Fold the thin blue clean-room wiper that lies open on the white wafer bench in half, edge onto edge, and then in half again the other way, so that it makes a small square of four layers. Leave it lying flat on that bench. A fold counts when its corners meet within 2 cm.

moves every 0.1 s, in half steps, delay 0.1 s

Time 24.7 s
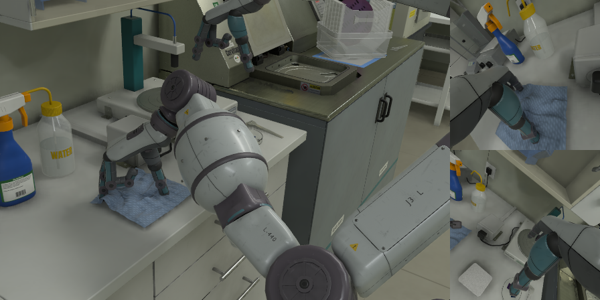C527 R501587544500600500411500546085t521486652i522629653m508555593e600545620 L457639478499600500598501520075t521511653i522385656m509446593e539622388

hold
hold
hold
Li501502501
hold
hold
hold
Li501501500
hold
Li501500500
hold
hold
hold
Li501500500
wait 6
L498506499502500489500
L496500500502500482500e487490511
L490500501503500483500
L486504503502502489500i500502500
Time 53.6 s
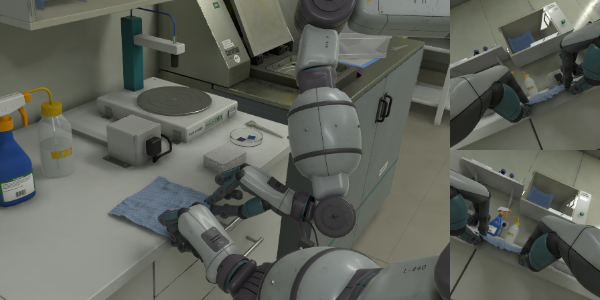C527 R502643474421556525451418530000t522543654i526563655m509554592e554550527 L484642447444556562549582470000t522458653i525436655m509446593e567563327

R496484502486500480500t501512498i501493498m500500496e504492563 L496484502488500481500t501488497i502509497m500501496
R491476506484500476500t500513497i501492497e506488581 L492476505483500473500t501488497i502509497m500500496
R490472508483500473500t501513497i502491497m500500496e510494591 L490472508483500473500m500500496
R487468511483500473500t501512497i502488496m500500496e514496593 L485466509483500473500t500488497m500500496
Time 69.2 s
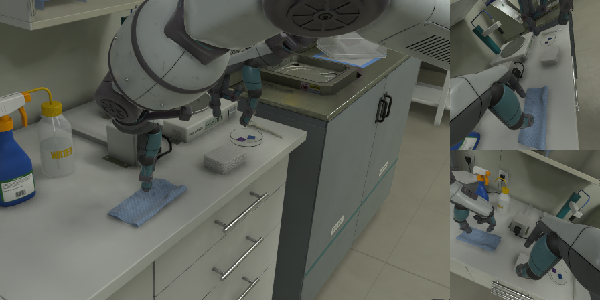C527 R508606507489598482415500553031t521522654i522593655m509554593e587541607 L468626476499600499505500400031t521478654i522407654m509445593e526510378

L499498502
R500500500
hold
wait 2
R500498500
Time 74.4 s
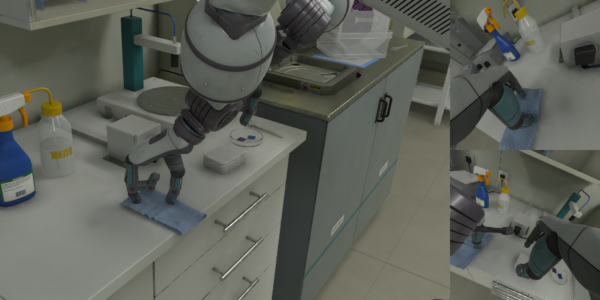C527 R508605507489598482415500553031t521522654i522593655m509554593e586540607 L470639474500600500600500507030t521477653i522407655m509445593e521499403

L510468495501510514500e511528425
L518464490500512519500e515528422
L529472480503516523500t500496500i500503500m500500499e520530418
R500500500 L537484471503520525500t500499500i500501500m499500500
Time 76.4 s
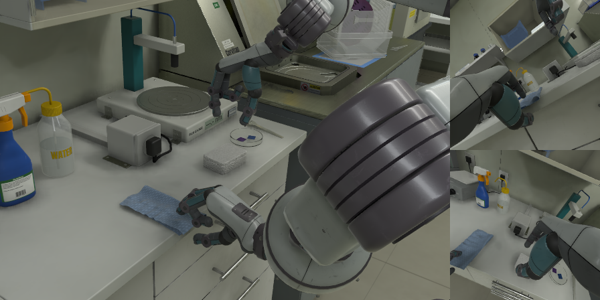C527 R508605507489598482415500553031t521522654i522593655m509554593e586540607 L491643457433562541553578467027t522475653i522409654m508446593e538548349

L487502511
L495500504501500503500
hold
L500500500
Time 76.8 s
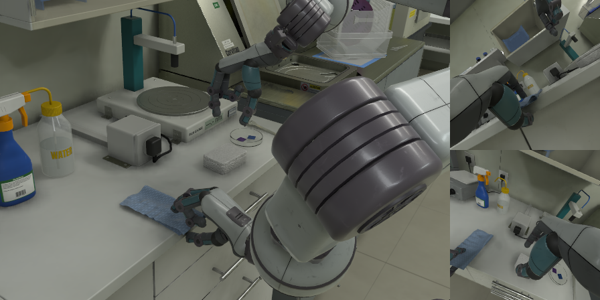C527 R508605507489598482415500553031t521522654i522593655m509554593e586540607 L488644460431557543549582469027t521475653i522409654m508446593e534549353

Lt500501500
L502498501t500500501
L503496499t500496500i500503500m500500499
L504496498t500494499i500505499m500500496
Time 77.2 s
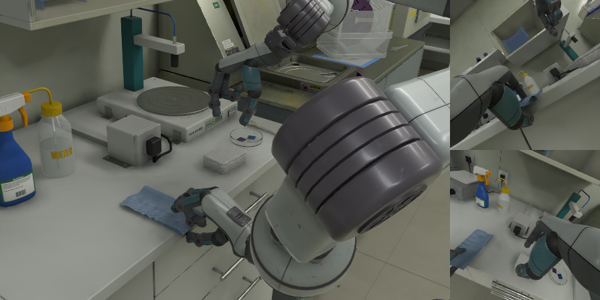C527 R508606507489598482415500553031t521522654i522593655m509554593e586540607 L488644460431557543549582469028t521476653i522409654m508446593e534549353

L504496498
L504496498t500495500i500504500m500500496
L504496498i500502500m500500496
L504498498t500496500i500503500m500500496
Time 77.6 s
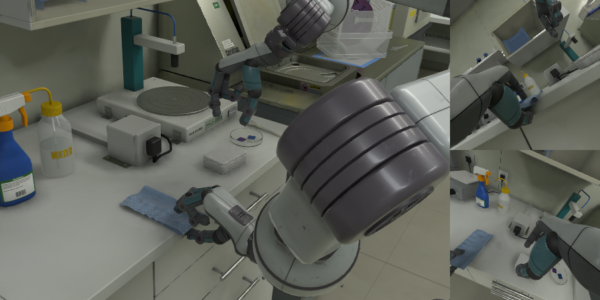C527 R508605507489598482415500553031t521522654i522593655m509554593e586540607 L489643459430557543548582469020t521470652i523414654m509446588e535549352

L504498498t500496500i500504500m500500496
L504496498t501494499i501506500m500500496
L504496498t500500501i500498501m500500509
L504496498t500498501i500500501
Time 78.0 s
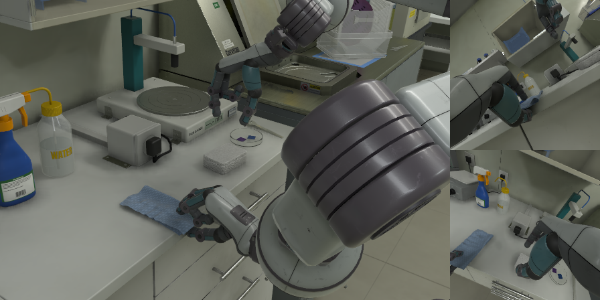C527 R508606507489598482415500553031t521522654i522593655m509554593e586540607 L490642459430557543548582469012t522465653i523419654m509446583e536549351

L504498498t499496501i500503501
L504498498t500491500i501509500
L504502498t500494500i501506500
Lt500495500i501506500
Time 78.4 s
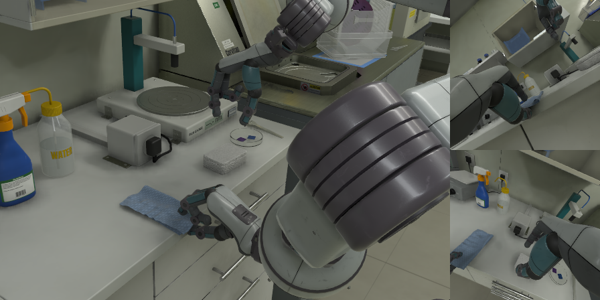C527 R508605507489598482415500553031t521522654i522593655m509554593e586540607 L491642458430557543548582469006t521461654i523422655m509446593e538549350

Lt500498499i500503499m500500499
Lt500494498i500507498m500500497
Lt500498500i500503500m499500500
Lt500498501m500500501
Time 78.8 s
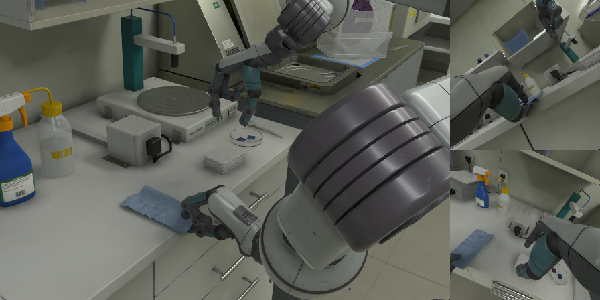C527 R508606507489598482415500553031t521522654i522593655m509554593e586540607 L491642458430557543548582469000t522455653i524429654m509446592e538549350

Lt500503501i500502501
Li501504500
Li501505500
Li501505500
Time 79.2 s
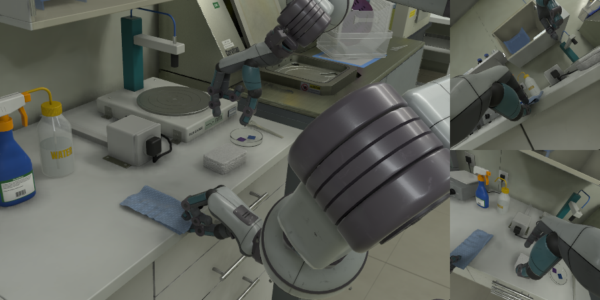C527 R508605507489598482415500553031t521522654i522593655m509554593e586540607 L491642458430557543548582469000t522456653i525432655m509446593e538549350

Li501505499
Lt500498500i500501500
Lt500492499i500505499m500500499
Lt501488497i501508497m500500496
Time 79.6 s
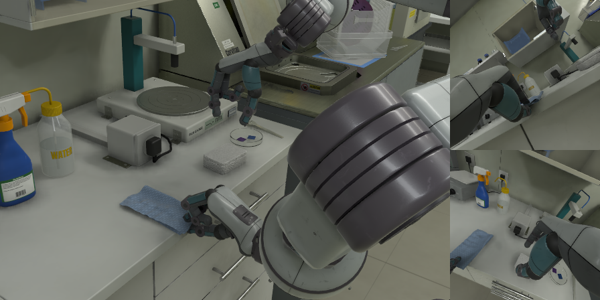C527 R508605507489598482415500553031t521522654i522593655m509554593e586540607 L491642458430557543548582470000t522457654i526437655m509446593e538549350

Lt501488497i502510497
Lt501492498i502508498m500500496
L497496501497500493500i501508497m500500496
L494488501491500485500m500500496
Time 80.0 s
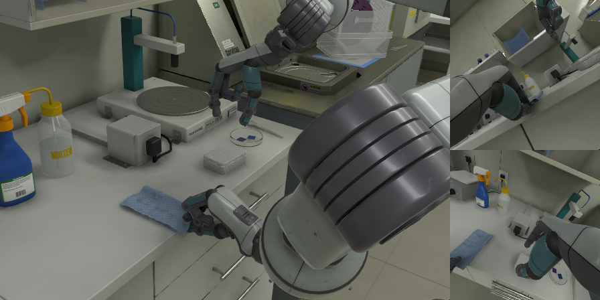C527 R508605507489598482415500553031t521522654i522593655m509554593e586540607 L491642458430557543548582469000t521455654i526435655m509446589e538549350

L492478502486500477500t501490497i501508497m500500497
L491472504483500473500e566490438
L489468507483500473500t501489497e567502440
L485466512483500473500t501488497i501508498
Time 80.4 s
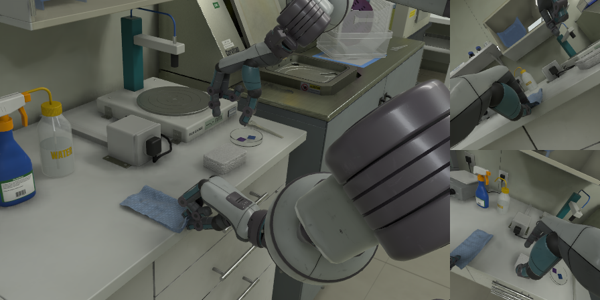C527 R508605507489598482415500553031t521522654i522593655m509554593e586540607 L490639458439570538559572463000t521456654i526438654m509445584e546546341

L480462518485500474500t501487497i501508497m500500498
L475466522483502473500t501486496i501510496m500499497
L465468526483502473500
L457468528483500473500m500499497
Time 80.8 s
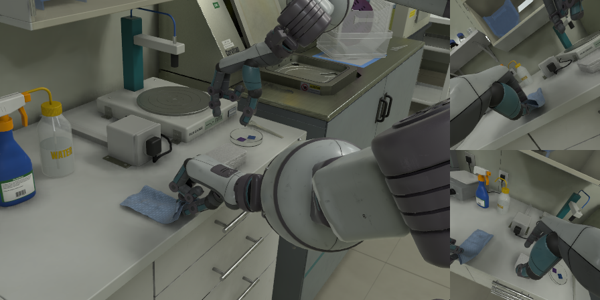C527 R508605507489598482415500553031t521522654i522593655m509554593e586541607 L487633461454584529571555455000t521454654i525435655m509445582e551540338

L453474530483498473500i502513496e439366596
L451478533483500473500m500500498e442364614
L448484536483500473500
L448492536482500475500
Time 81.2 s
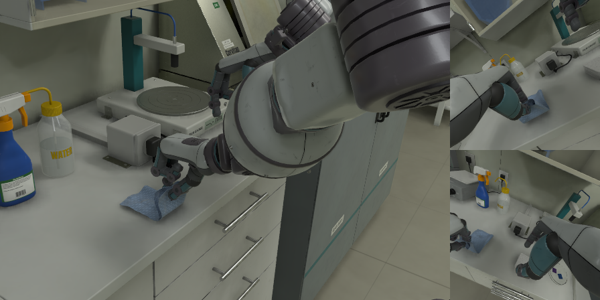C527 R508605507489598482415500553031t521522654i522593655m509554593e586540607 L479628466470594519579535450000t521454654i525435655m509444579e540516355

L450500535482500475500
L451506533482500475500
L456510529483500473500e471422654
L463516526483500473500e478438655
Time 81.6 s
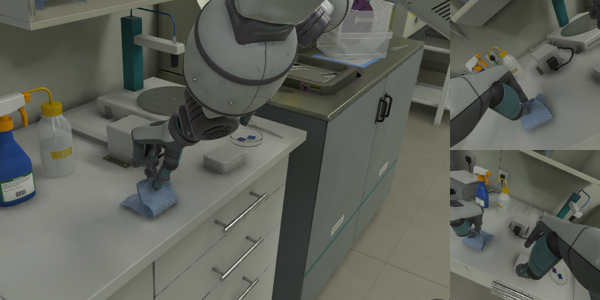C527 R508605507489598482415500553031t521522654i522593655m509554593e586540607 L469628473488599508583514447000t521455654i525436655m509444579e531495384

L470514519485498479500e485460624
L481514512487498483500e487490572
L487508506491500488500e489506526
L491510504493500489500e488516509
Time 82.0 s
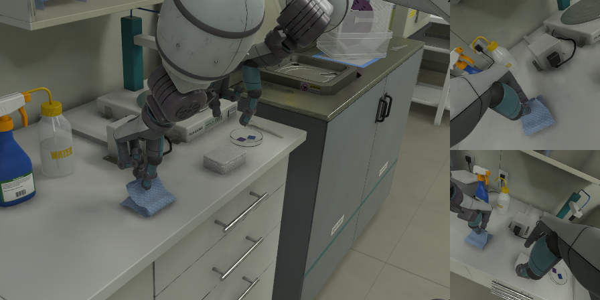C527 R508606508489598482415500553031t521522654i522593655m509554593e586540607 L463631477504600497584495447000t521455654i525436655m509444579e527486408

L491510504491500488500e488518504
L491512506491500485500e486522503
L491514506491500485500e484530492
L494514506490500482500e478548475
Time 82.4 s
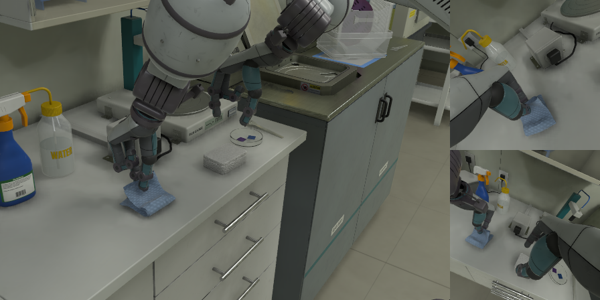C527 R508605507489598482415500553031t521522654i522593655m509554593e586541607 L462633478513599491583484447000t521454654i525436655m509444579e525490410

L494514501488500478500e473568460
L496512500488500478500e474568465
L498508499492500486500e484542483
Le496512495
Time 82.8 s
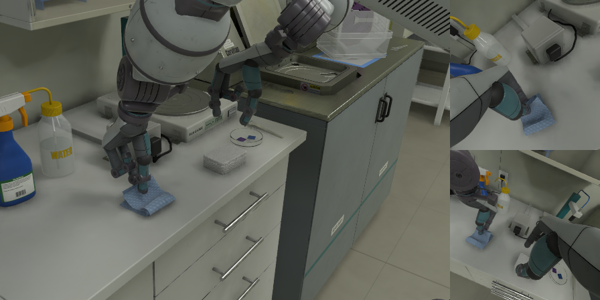C527 R508606507489598482415500553031t521522654i522593655m509554593e586540607 L461636478527595483580468449000t521454654i525436655m509444579e520502404

L501498503
hold
hold
hold
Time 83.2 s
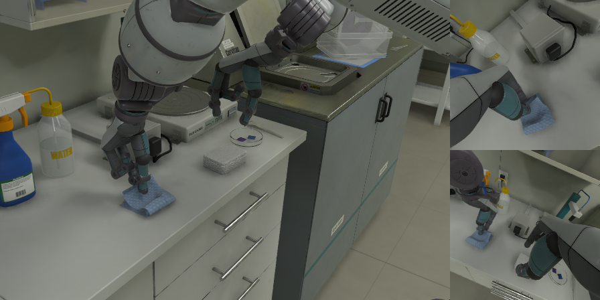C527 R508605507489598482415500553031t521522654i522593655m509554593e586540607 L461635478529594482579466449000t521454654i525436655m509444579e519503403

L498502499
L498502499
hold
hold
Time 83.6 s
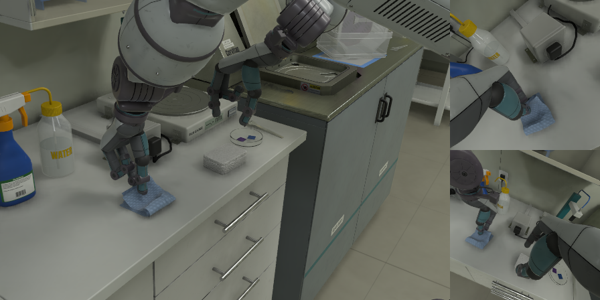C527 R508606507489598482415500553031t521522654i522593655m509554593e586541607 L461636478529594482579466449000t521454654i525436655m509444579e519503403

hold
L502498501e499506494
L504496505e499508490
L503498507e497512489
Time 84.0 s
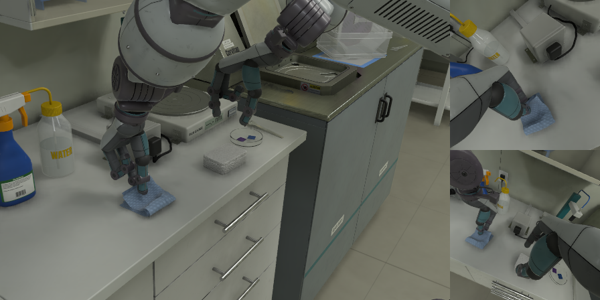C527 R508606507489598482415500553031t521522654i522593655m509554593e586541607 L461636478529594482579466449000t521454654i525436655m509444579e519504403

L503500507e496514491
L502504504e496518488
L502506501e497518486
L500500500t501495498i500503499m500501503e498516485
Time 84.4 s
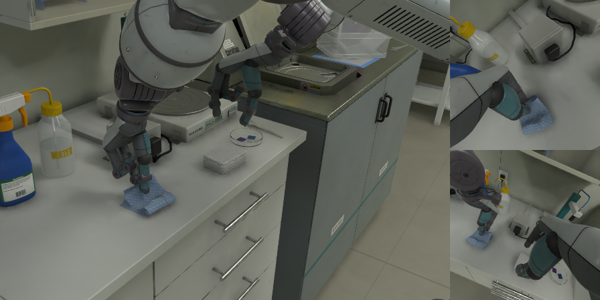C527 R508606507489598482415500553031t521522654i522593655m509554593e586541607 L462636479529594482579466449000t521454654i525436655m509444579e519506400

L498494499t501509499i498487501m500500507e499516483
L497490501500500500500t500518500i497479501m500501512e499516483
L497490501t500519500i497476499m500501510e499514486
L498488503t500512500i498484499m500500503e502504489
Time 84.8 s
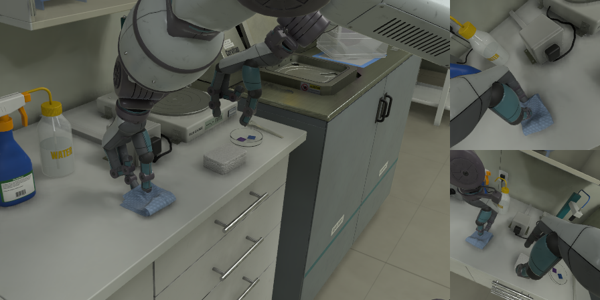C527 R508606507489598482415500553031t521522654i522593655m509554593e586541607 L461635479529594482579466449013t521466653i523421656m509446589e518510397

L499490502i499494499m500500502
L499486502502504501500
L500484500502510501500
L500480500503516502500
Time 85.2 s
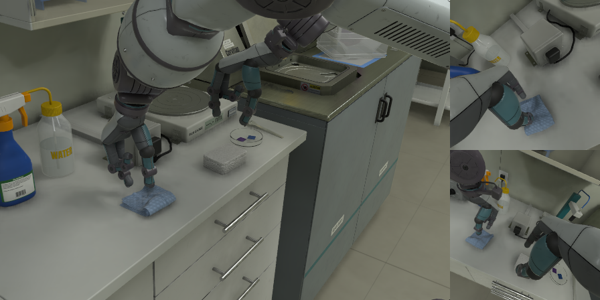C527 R508606507489598482415500553031t521522654i522593655m509554593e586540607 L461632480528594482578467448025t521474653i522411655m509446592e519510395

L500476500506520501500t500499500
L500476500508522502500
L501478498508524502500
L503484495508528502500
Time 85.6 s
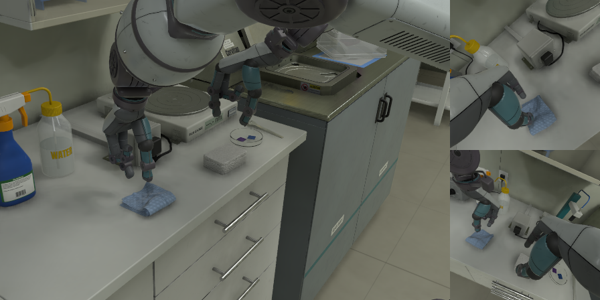C527 R508606507489598482415500553031t521522654i522593655m509554593e586540607 L461627480524595482570470436024t521473653i522411655m509446592e520511390

L505490491508532502500
L507496488510534504500
L509498489510534504500
L510498487511536505500
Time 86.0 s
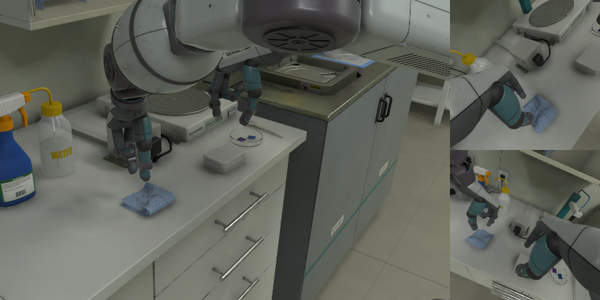C527 R508606507489598482415500553031t521522654i522593655m509554593e586540607 L462626478517597483554476420024t521473653i522411655m509446592e522517381

L510496487512536503500
L510498487511536502500
L508498486510536504500e508532472
L508500486510536504500e507526476
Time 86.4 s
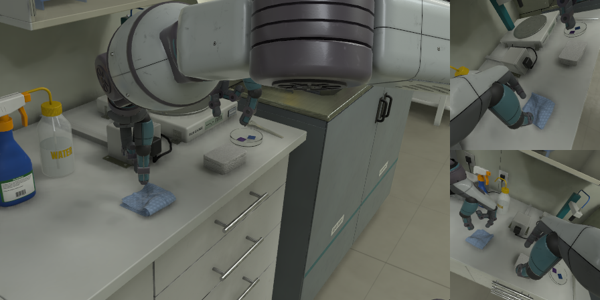C527 R508605507489598482415500553031t521522654i522593655m509554593e586540607 L464625476510599487532484407024t521473653i522411655m509446592e524525373

L509498489511536505500e508530475
L510498487510538504500
L511500486510538504500
L507496488511536502500
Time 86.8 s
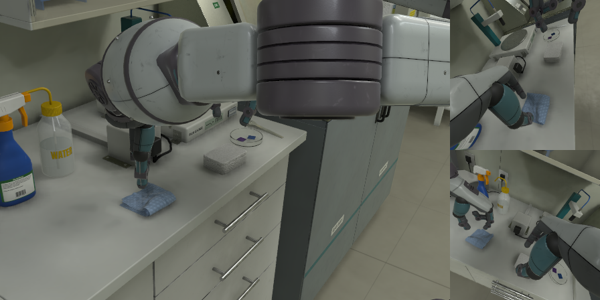C527 R508606507489598482415500553031t521522654i522593655m509554593e586541607 L466625474504600492507492401024t521473653i522411655m509446592e526531368

L507498488511534502500
L506500490508532502500
L505500491506526501500
L505498496504514500500
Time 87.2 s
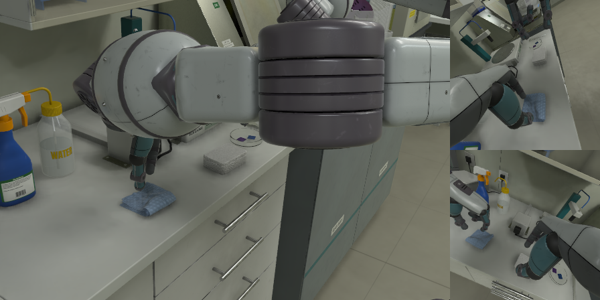C527 R508605507489598482415500553031t521522654i522593655m509554593e586541607 L467624472500600498483498401024t521473653i522411655m509446592e527536365

L501500498
hold
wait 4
L500498500
hold
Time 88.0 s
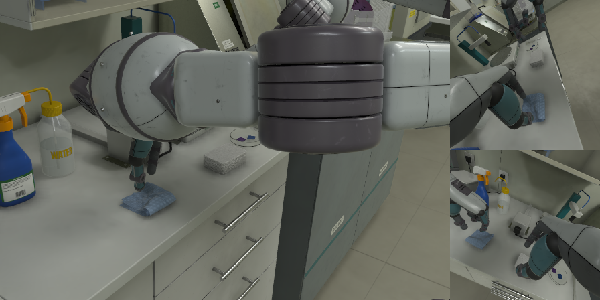C527 R508606507489598482415500553031t521522654i522593655m509554593e586541607 L467624471500600500479500402024t521473653i522411655m509446592e527537365

hold
hold
L499504506500506500500t500502500i500498500
L495508511503512499500t500506500i499495500
L491512518503518499500t500509500i499492500
